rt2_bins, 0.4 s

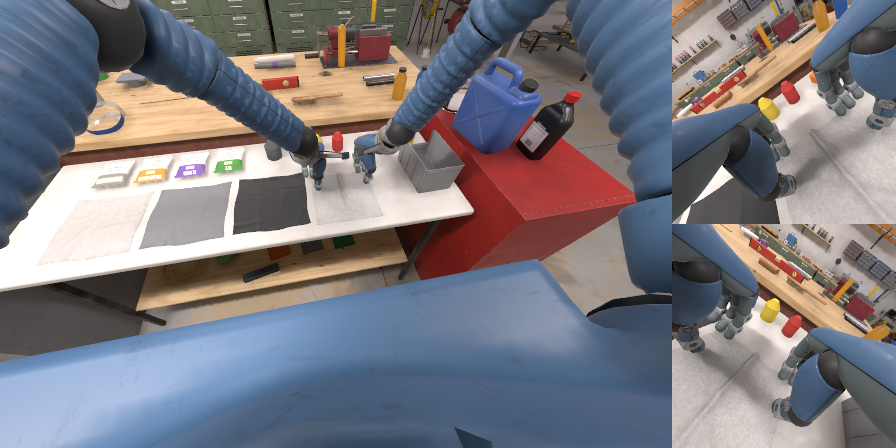R 775 -265 836, 1 0 -100, 99 11 1, 43, tips 26 41 198, 37 109 200, 7 110 199, -22 110 194. L 778 -72 834, 2 0 -100, -99 10 -2, 43, tips 27 -40 198, 37 -109 200, 7 -110 200, -22 -110 193. Camera 95 -17 1473, 57 -11 -81, -19 -98 0

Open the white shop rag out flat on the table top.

0 129 128 121 128 128 128 184 128 128 128 128 128 128 128 128 128 128 128 128 128 130 122 128 128 128 183 128 128 128 128 128 128 128 128 128 128 128 128
